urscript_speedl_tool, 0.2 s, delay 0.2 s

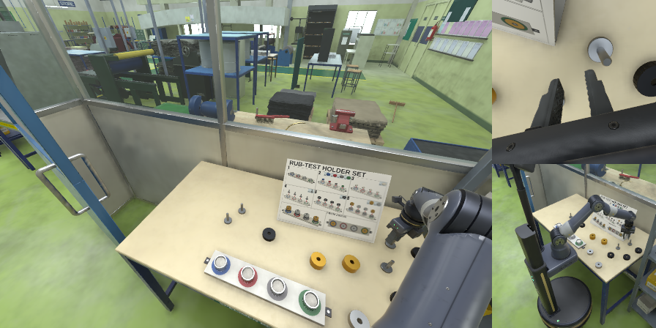R 579 671 393, -1 100 0, 96 1 29, 28. Base. Camera 753, 0 61 79, 100 0 0

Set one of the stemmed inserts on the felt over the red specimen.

speedl(in_tool([0.005, 0.052, -0.002, 0.01, -0.03, -0.16]), a=5)
rq_move(189)
set_base([0.000, 0.000, 0.00])
